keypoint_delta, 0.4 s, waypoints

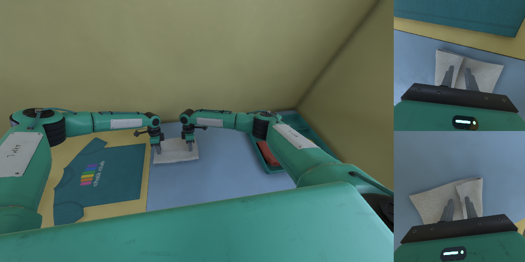R -39 699 414, 4 94 -33, 14 -34 -93, 28. L -227 698 394, 3 94 -33, -14 33 93, 28. Base. Head -8 52. Camera 727, 0 79 61, 100 0 0

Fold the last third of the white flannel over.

R499483509489503570493524545 L499484509492502570495523545 B500500500
